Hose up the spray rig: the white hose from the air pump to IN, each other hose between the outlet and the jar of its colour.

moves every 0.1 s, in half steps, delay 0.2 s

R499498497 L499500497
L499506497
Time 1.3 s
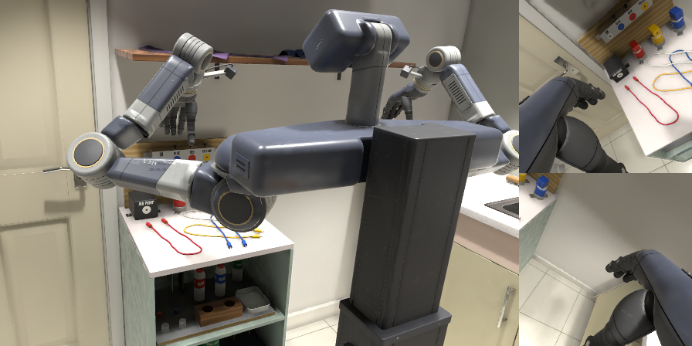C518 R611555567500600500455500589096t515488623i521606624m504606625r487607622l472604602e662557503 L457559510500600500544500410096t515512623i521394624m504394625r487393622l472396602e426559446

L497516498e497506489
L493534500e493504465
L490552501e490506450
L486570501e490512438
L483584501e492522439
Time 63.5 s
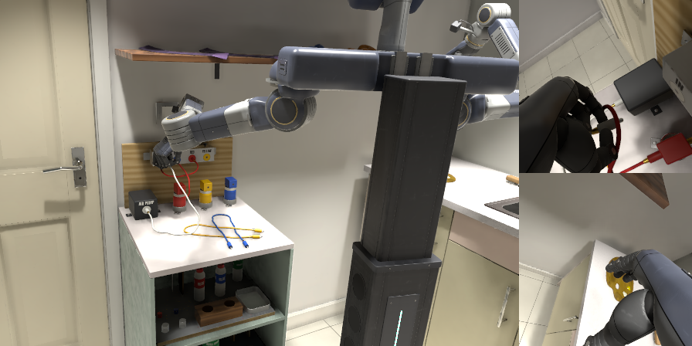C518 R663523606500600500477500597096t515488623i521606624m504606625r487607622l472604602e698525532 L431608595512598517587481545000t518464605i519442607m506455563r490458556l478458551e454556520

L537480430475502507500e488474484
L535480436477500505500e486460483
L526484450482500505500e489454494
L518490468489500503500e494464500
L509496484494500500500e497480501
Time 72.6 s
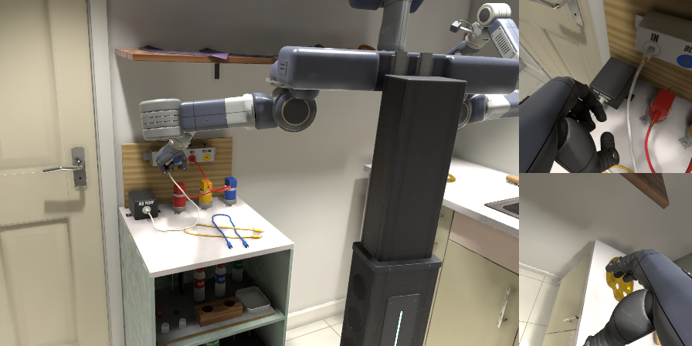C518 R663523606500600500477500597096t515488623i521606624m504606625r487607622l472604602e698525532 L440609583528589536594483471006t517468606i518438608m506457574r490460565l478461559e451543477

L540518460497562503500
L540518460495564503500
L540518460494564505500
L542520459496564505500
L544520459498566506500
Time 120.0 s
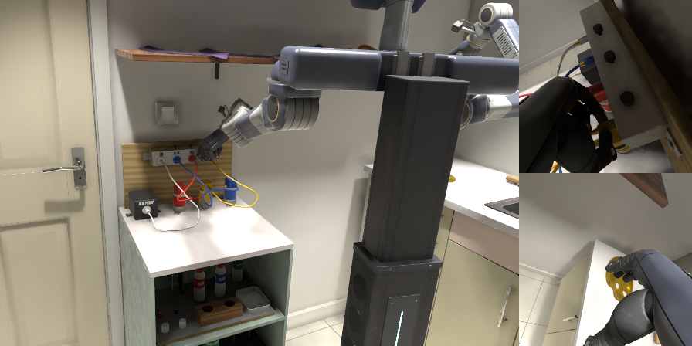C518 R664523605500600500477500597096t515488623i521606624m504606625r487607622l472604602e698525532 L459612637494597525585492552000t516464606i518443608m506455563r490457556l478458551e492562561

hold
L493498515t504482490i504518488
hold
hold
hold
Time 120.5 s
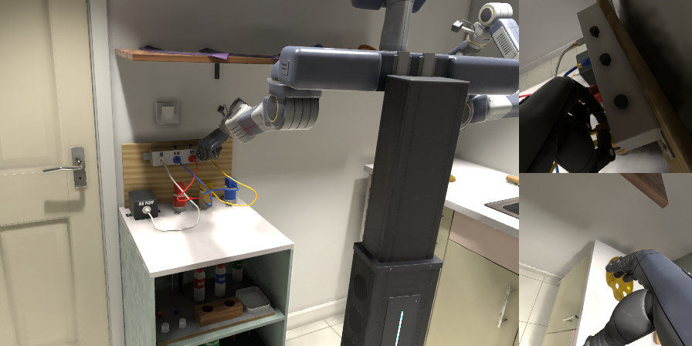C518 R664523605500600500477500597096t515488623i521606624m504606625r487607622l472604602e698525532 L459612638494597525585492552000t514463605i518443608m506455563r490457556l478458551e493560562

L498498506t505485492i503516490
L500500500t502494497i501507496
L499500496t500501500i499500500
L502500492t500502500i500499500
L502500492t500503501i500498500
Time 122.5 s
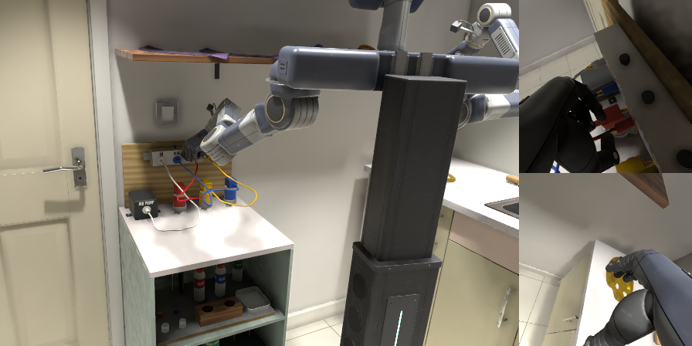C518 R664523606500600500477500597096t515488623i521606624m504606625r487607622l472604602e699525532 L448611626493595531588492546006t517468606i518437608m506457574r490459565l479461559e478573544

hold
hold
hold
L499498497501502498500t500496500i500504500
L498500499t500495500i500505500
Li500505500
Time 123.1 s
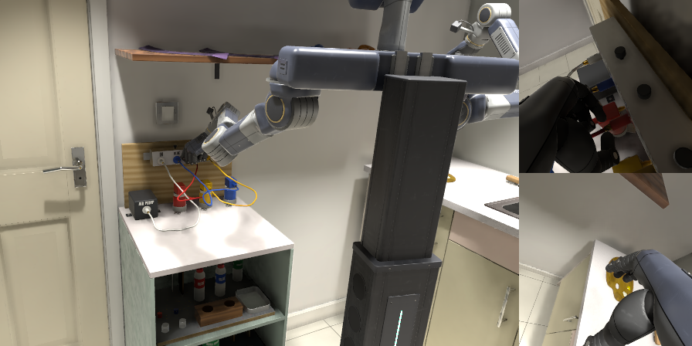C518 R664523606500600500477500597096t515488623i521606624m504606625r487607622l472604602e699525532 L447613626493595531588491546006t517468606i518438608m506457574r490459565l479461560e478574545

Lt501501500i501505500
L499498497t501503500i501505500
Li501505500
L498496499t500497499i500503498
L498494506t501489494i502509493m500500497r500500498l500500498
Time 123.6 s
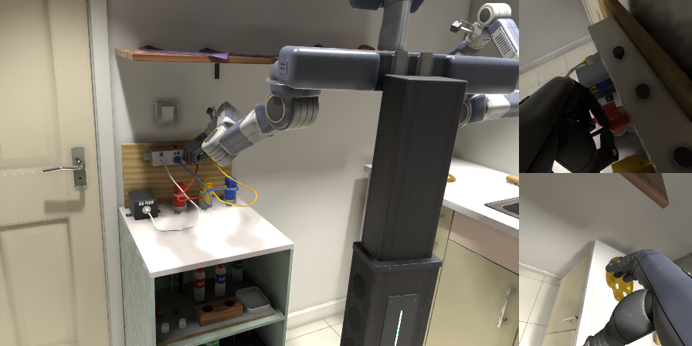C518 R664523606500600500477500597096t515488623i521606624m504606625r487607622l472604602e699525532 L447613626494595531589491545000t518466607i519446609m507457574r490459565l479461560e478574545

L496494511t502483490i503514489r500500497l501500497
L493494517t502481489i503517488m500500497r500500497
L491494520m500500497r500500497l501499497
L488494524m500500497r500500497
Lt503482489i504518488m500500497l500500498
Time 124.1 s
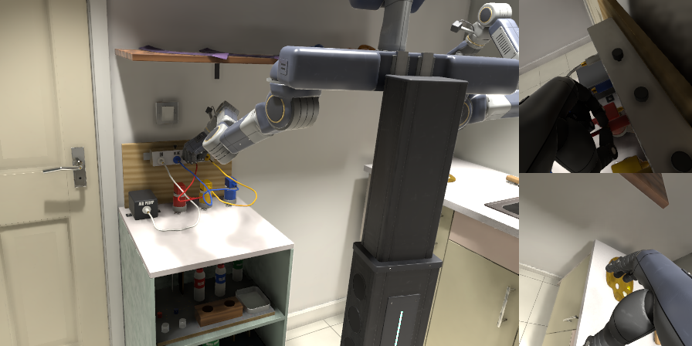C518 R664523605500600500477500597096t515488623i521606624m504606625r487607622l472604602e698525532 L447613627494595530588491546000t517463606i519447607m507457571r490459562l479461557e479572547

L488496524m500500497r500499497l500500498
L488496524
Lm500500497r500499497l500499498
L489496522
L493496517t503487492i503512492m500500501r500500501l500500501
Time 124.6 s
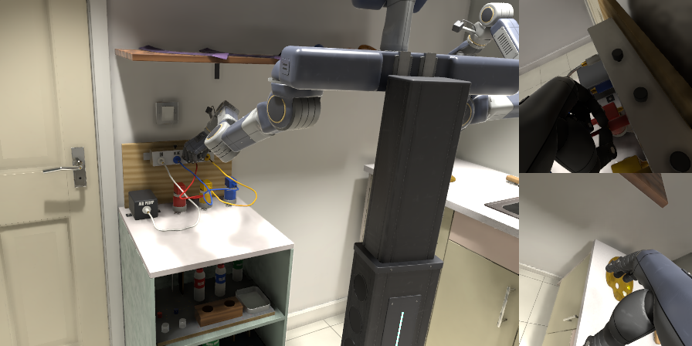C518 R664523604500600500477500597096t515488623i521606624m504606625r487607622l472604602e698525532 L447613627494595530588491546000t517463606i519447608m507457566r490459558l479460553e479571547

L495498509t501497498i500500497r500501504l501501504
L498498506t500505502i499492500m500500507r500503505l501503504
L499498502t501507502i499491500r500501507l500501505
L499498497t501508502i499492501
L500498492t500503500m499500502l500499503
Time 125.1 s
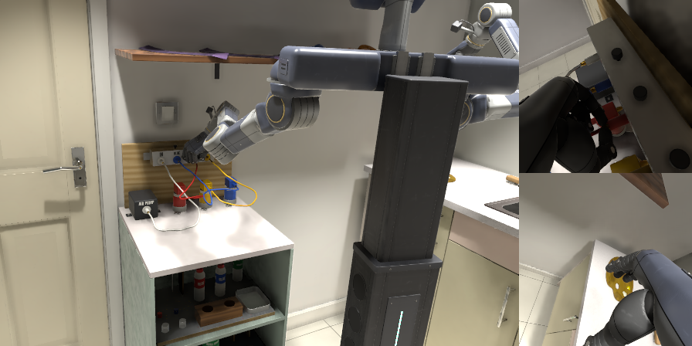C518 R664523606500600500477500597096t515488623i521606624m504606625r487607622l472604602e698525532 L447613627494595531589491545000t517464606i518442607m507457570r490461562l479461556e479573546

L502492488t500500499i500500501m499500502
L502488486m500500502
L507482477e488502486
L513478464
L523474448
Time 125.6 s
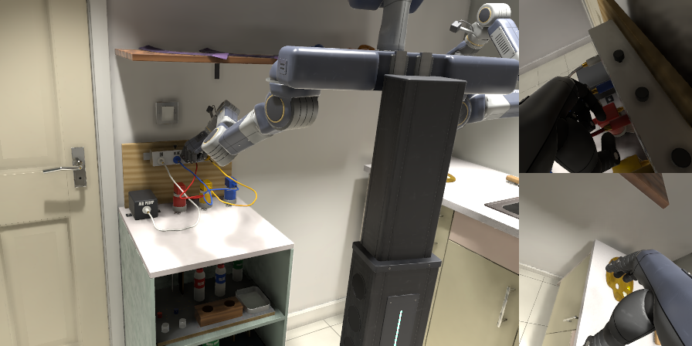C518 R664523606500600500477500597096t515488623i521606624m504606625r487607622l472604602e698525532 L448611626494595532589491545007t518469606i518437608m506457574r490460566l479461560e477574543

L529472436
L532472432
L531474436e491520463
L521478452
L513482471
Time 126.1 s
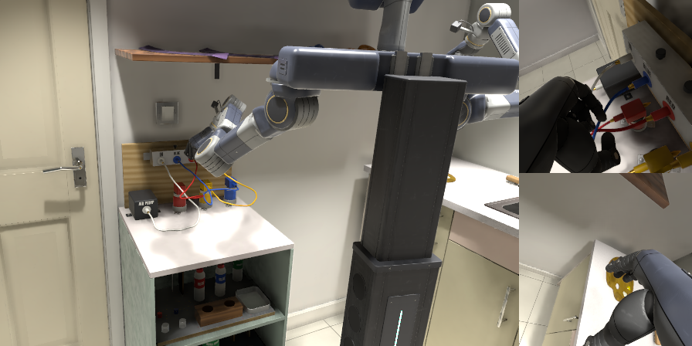C518 R664523606500600500477500597096t515488623i521606624m504606625r487607622l472604602e699525532 L455604611494595532589491545007t518469606i518437608m506457574r490460566l479461560e474581533

L507490485
hold
L499500497
hold
Lt499504500i499496499
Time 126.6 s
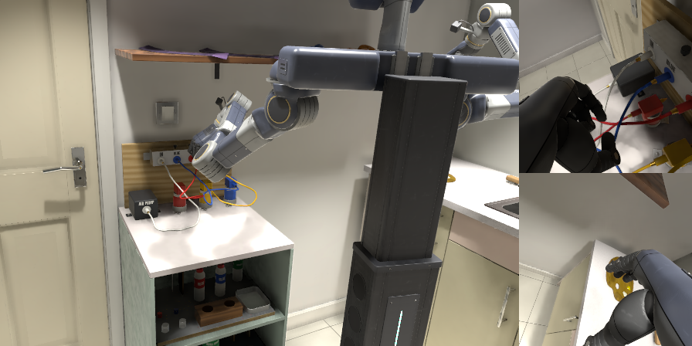C518 R664523606500600500477500597096t515488623i521606624m504606625r487607622l472604602e698525532 L457601605494595532589491545007t518469606i518437608m506457574r490460566l479461560e474581531

L503498490500504500500t498512501i498488499
L507498483500510500500t497517505i497480507
L512498470499520502500t497516509i498483510
L518496457497528501500t498511508
L523496447497534503500i500497503
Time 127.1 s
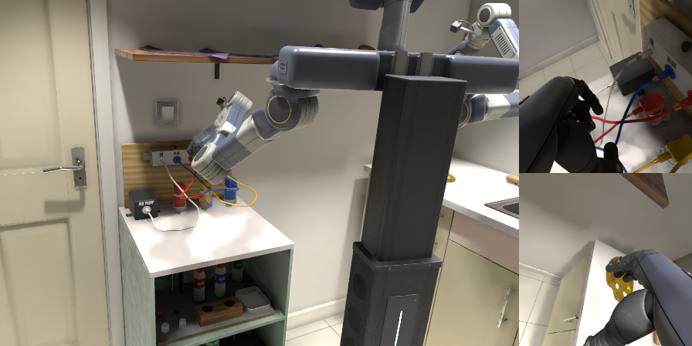C518 R664523606500600500477500597096t515488623i521606624m504606625r487607622l472604602e698525532 L459601602496595532592492538033t515485612i515418615m506457574r490460566l479461560e473584527

L527496441497540503500t500503502i500499501e491520434
L528496439497542503500
L528496439495542503500t501501500
L529496440497542503500t501500500
L529496440497542503500e511518424
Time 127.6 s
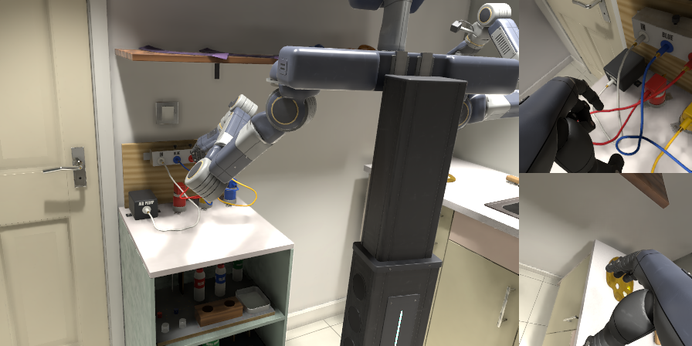C518 R664523606500600500477500597096t515488623i521606624m504606625r487607622l472604602e698525532 L467600587504596529600495502041t515492617i515415618m506457574r490460566l479461560e472590508

L528496439497542503500e514514423
L527496441497540503500e518512422
L525496447499536504500e523510428
L521498454499532504500
L515498467499522502500
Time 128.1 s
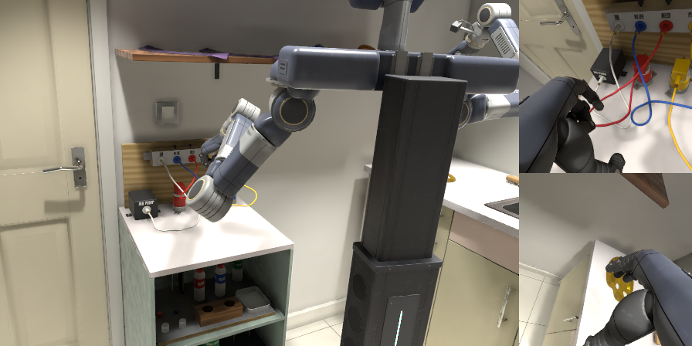C518 R664523606500600500477500597096t515488623i521606624m504606625r487607622l472604602e698525532 L475599571510597524593499465041t515491617i515415618m506457574r490460566l479461560e477594487

L510498480499514502500
L505500491
hold
hold
hold
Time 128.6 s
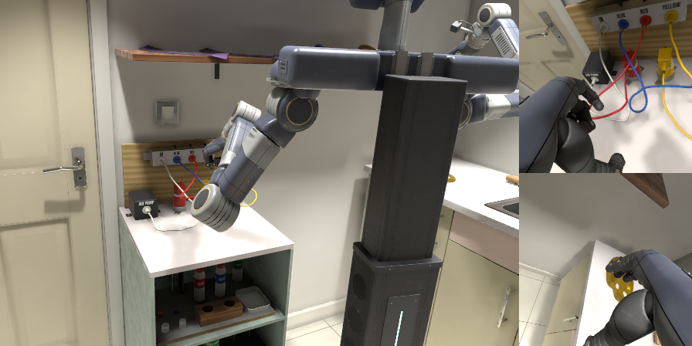C518 R664523606500600500477500597096t515488623i521606624m504606625r487607622l472604602e698525532 L478598566511597522588500453041t515491617i515415618m506457574r490460566l479461560e481595480

hold
L499498496
hold
hold
hold
hold
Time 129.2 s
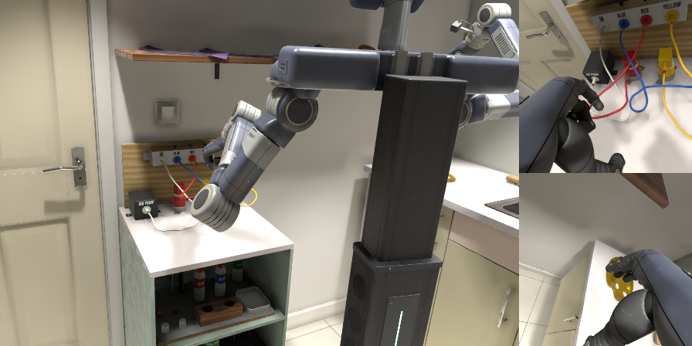C518 R664523606500600500477500597096t515488623i521606624m504606625r487607622l472604602e698525532 L478598566511597522589500454041t515491617i515415618m506457574r490460566l479461560e480595480

hold
hold
hold
hold
hold
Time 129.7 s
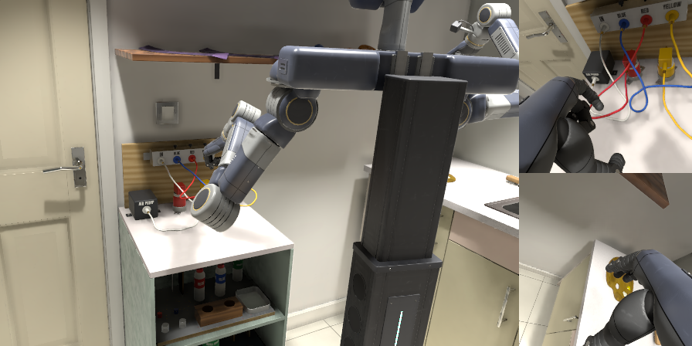C518 R664523606500600500477500597096t515488623i521606624m504606625r487607622l472604602e698525532 L477598566511597522589500454041t515491617i515415618m506457574r490460566l479461560e480595480

done
